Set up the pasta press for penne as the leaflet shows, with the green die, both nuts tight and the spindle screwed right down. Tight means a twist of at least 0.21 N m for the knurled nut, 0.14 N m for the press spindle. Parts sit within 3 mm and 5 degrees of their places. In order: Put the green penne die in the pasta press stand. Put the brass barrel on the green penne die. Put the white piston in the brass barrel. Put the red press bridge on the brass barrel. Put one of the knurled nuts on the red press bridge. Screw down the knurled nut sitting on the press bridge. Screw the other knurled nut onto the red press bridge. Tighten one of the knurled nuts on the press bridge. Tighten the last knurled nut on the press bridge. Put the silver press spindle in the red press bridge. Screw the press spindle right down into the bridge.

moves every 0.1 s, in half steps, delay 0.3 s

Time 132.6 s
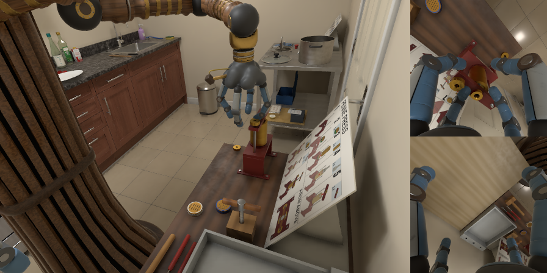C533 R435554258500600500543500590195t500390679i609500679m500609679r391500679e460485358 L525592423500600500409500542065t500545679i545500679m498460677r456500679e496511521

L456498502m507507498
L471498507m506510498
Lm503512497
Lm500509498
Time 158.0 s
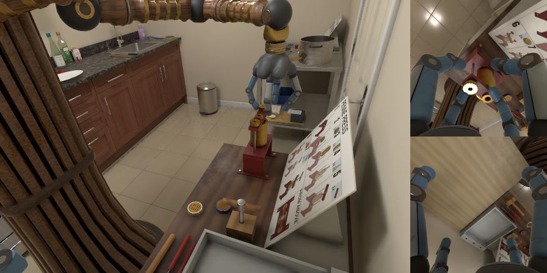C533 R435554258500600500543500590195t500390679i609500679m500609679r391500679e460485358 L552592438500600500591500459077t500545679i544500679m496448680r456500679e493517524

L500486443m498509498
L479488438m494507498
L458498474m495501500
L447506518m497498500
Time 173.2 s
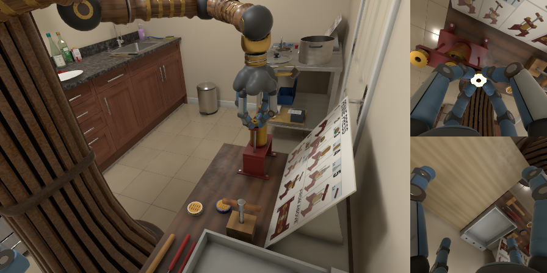C533 R435555258500600500543500590195t500390679i609500679m500609679r391500679e460485358 L532593414500600500562500422022t500521678i520498677m497479678r479503677e500514513

L496498498500592500500i485506492m506517491
L496498498500590500500
L496498498500586500500e503496495
L496498498500578500500i485507492m507517491r517494491
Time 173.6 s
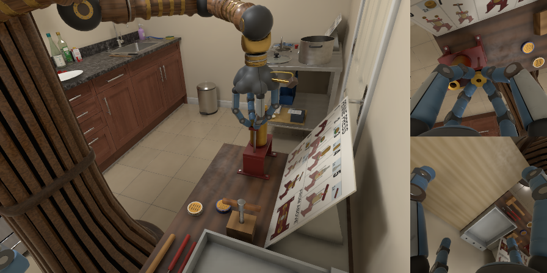C533 R435555257500600500543500590195t500390679i609500679m500609679r391500679e460485358 L532593414500600500505500400022t500521678i520497677m497479678r479502678e500511513

L496498501500568500500
L497498500500558500500i485508492m508517491r517493491
L497498500501546499500
L497498500501526499500i485509492m509517491r517492491
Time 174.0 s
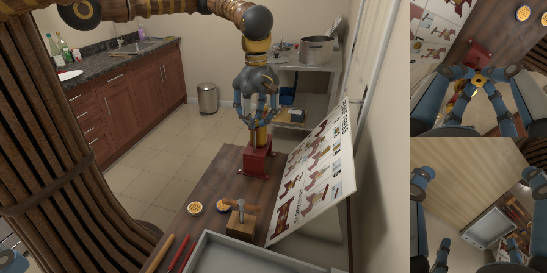C533 R435555257500600500543500590195t500390679i609500679m500609679r391500679e460485358 L532593414500600500439500421022t500521678i520497677m497479678r479503678e500509513

L497498500500510500500
Lt499488494i485510492m510517491r517491491
hold
hold
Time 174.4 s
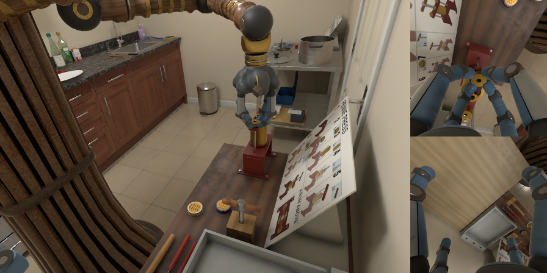C533 R435555257500600500543500590195t500390679i609500679m500609679r391500679e460485358 L532593414500600500421500439022t500521678i520497678m497479678r479503678e500508512

Lt499488493i485511491m511517490r517490491
Lt500494497i492504496m504509496r509496496
L497496500t500500501i500499500m499500500r500501500
L497494500t500501500i501500500m500499500r499500500
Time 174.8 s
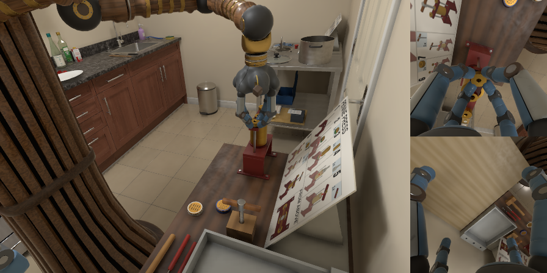C533 R435555257500600500543500590195t500390679i609500679m500609679r391500679e460485358 L532593414500600500421500439022t500521678i520498678m497479678r479502678e500508513

Lt500501500i502500500m501498500r498499500
L496490498t500502499m501498500
L496482498500504500500t500502499i502501499m501497499r498499499e501500499
L493468493500506500500t500509499i508502500m501492500r492499500e505494490
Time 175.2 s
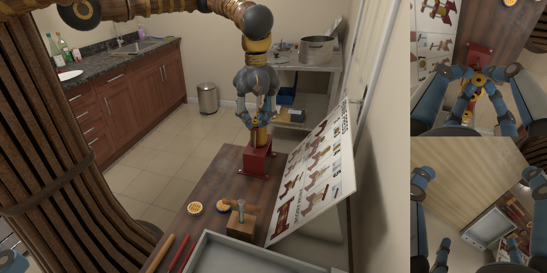C533 R435555257500600500543500590195t500390679i609500679m500609679r391500679e460485358 L532592414500600500420500440026t500523679i522497678m496477679r477503678e500508513

L490452480500508500500t500508500m502493500
L483464454501508499500i507502501m502494501r494498501
L472500423500508500500i504501501
L468526405500508500500
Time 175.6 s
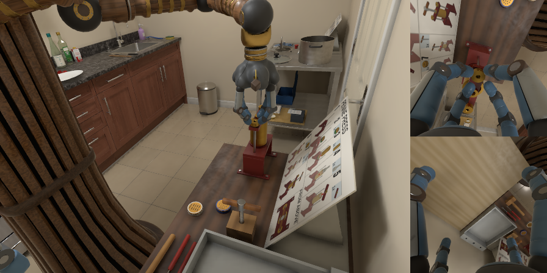C533 R435554258500600500543500590195t500390679i609500679m500609679r391500679e460486358 L532587413500600499418500442037t500529678i527498678m498472678r472502678e500507513

L468540405500506500500
L468544408500506500500
L467542409499508499500r499500500
L465542407499508499500e518536409
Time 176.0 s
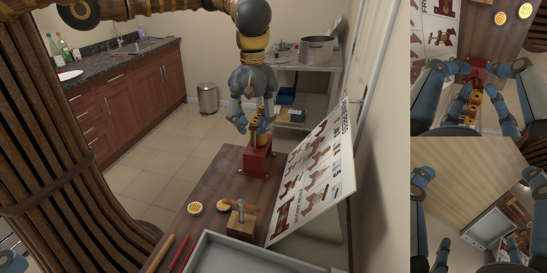C533 R435555257500600500543500590195t500390679i609500679m500609679r391500679e460485358 L527587398500600500415500447044t500532678i532499678m499468679r469500678e506506500

L467542406499508499500e512542409
L468540410499508499500
L471538416499508499500
L474534429499508499500
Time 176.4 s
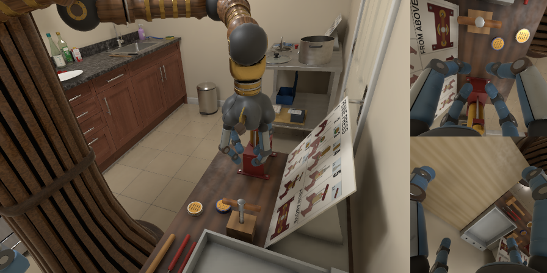C533 R435555258500600500543500590195t500390679i609500679m500609679r391500679e460485358 L520599375500600500412500452044t500532678i532499679m499468679r468500678e511512480

L479524444499508499500
L486516464497506500500
L492512485497504500500
L496508498499504499500
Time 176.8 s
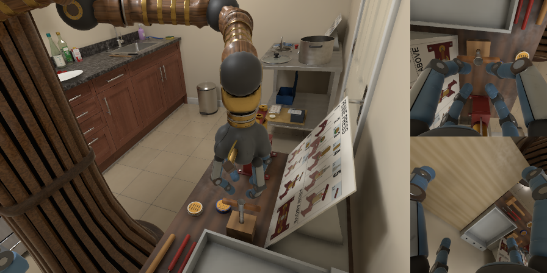C533 R435555257500600500543500590195t500390679i609500679m500609679r391500679e460485358 L515607358500600501409500458044t500532678i532499679m499468679r468500679e512518462

hold
hold
hold
hold
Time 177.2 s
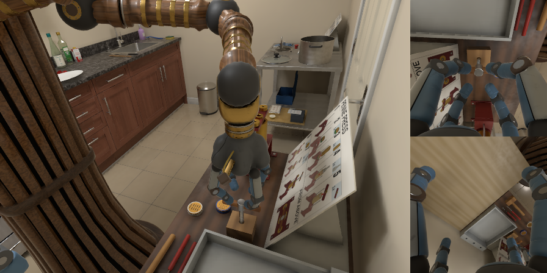C533 R435555257500600500543500590195t500390679i609500679m500609679r391500679e460485358 L514610354500600500408500461044t500532678i532500679m499468679r468500679e512520457

hold
L497500503
hold
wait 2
L497504500
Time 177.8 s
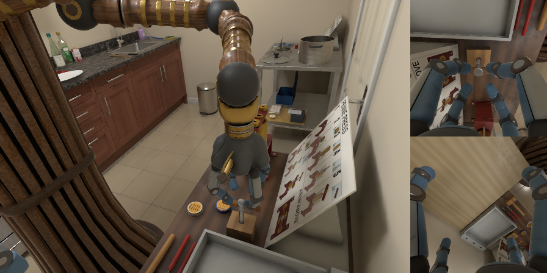C533 R435555257500600500543500590195t500390679i609500679m500609679r391500679e460485358 L513610355500600500408500461044t500532678i532500679m499468679r468500679e512520457

L497514500
L497524500
L499530501500498500500
L499526501
L497520500
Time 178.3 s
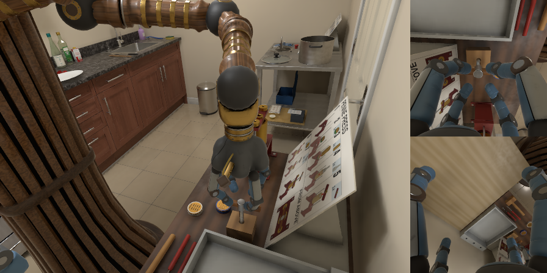C533 R435555257500600500543500590195t500390679i609500679m500609679r391500679e460485358 L513612355500600500408500461044t500532678i532500679m499468679r468500679e512521457

L497514500
L499508501
L499502501
hold
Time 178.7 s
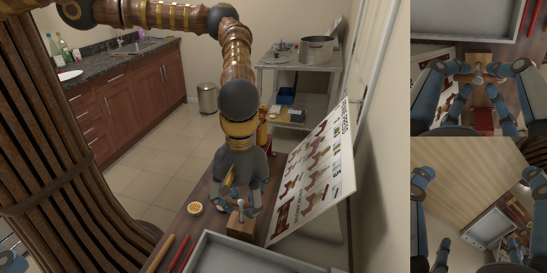C533 R435555257500600500543500590195t500390679i609500679m500609679r391500679e460485358 L513618354500600500408500460044t500532678i532500679m499468679r468500679e511524456

hold
Lt500495500i495500500m501505500r505500500
Lt500490500i489500500m501511500r510500500
Lt500489500i488500500m500512500r511500500
Lt500489500i489501500m500511500r512500500
Lt500498498i495500497m500505497r505500497
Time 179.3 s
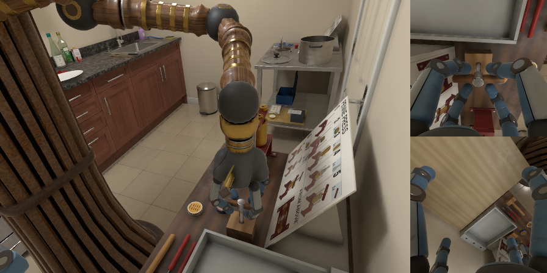C533 R435555257500600500543500590195t500390679i609500679m500609679r391500679e460485358 L513619355500600500408500460043t500531678i531500679m500469679r468500679e511525456

Lt500493494i486500491m501514491r514500491
Lt500487490i478499485m501523484r522501485
Lt500485491i479498486r521502487
Li481496488m503519488
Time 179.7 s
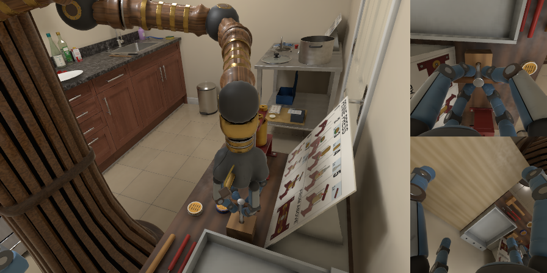C533 R435555257500600500543500590195t500390679i609500679m500609679r391500679e460485358 L513619355500600500408500460024t500522679i522501680m499478680r477499680e511525456

Li482495489r518505489
L497494500t500488493i482494489m504518489
L497488500500496500500r518506489
L497472500500494500500
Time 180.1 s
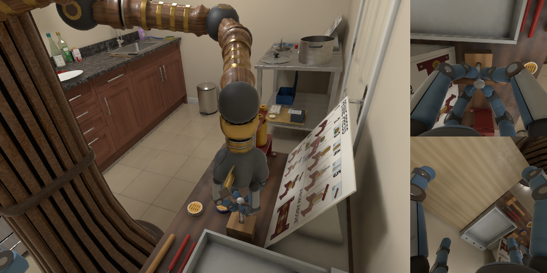C533 R435555257500600500543500590195t500390679i609500679m500609679r391500679e460485358 L513619355500600500408500460018t500520676i518503676m498482676r481498676e511525456

L499452501500492500500
L497430503500490500500i482493489m505518489r518507489
L498410504500490500500e505466506
L501402510500490500500i482492489r518508489e505462512
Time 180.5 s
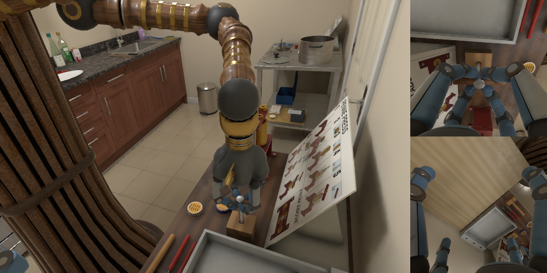C533 R435555257500600500543500590195t500390679i609500679m500609679r391500679e460485358 L513616354500600500409500458018t500520676i518503676m498482676r481498676e512523457

L505402520500490500500e505452520
L509406535501490501500
L514412546501490501500t500487493i483491490m506518490r518509489
L519422558501490501500
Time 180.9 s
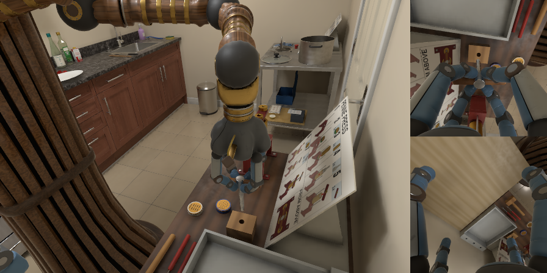C533 R435555257500600500543500590195t500390679i609500679m500609679r391500679e460485358 L514601355500600499412500452018t500520676i518502676m498482676r481498676e513515460

L522434569501490501500
L524446578500490500500i482490489m507518489r518511489
L528456585500490500500
L529466589501490501500
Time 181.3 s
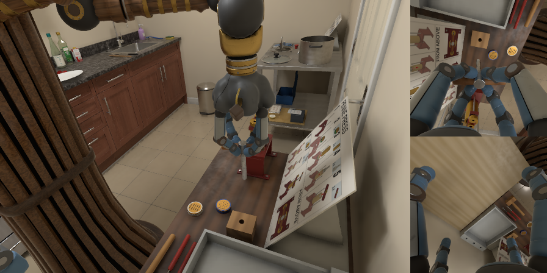C533 R435555257500600500543500590195t500390679i609500679m500609679r391500679e460485358 L517579365500600500417500445018t500520676i518502676m498482676r481498676e513504470

L529474589501490501500e482498573
L529476589503490500500
L529478592503490500500i482489489m508518489r518512488
L530478591500490500500
